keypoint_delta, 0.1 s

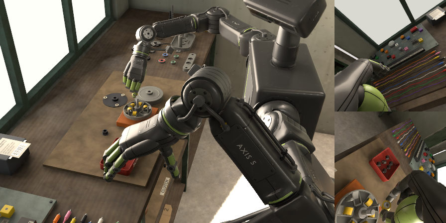R -113 821 1237, -22 97 3, -11 0 -99, 6, tips 15 31 124, 15 62 126, 6 43 72, -10 40 64, -22 39 58. L -38 519 519, 0 100 0, 99 0 -12, 96, tips 15 12 123, 21 -106 124, 4 -106 125, -13 -107 122, -28 -104 102. Base. Camera 976, 1 59 81, 100 -1 0

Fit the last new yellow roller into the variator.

R521506500474494487481494496t500502500i500498500m500500500r500500501l500500500 L500500500 B500500500
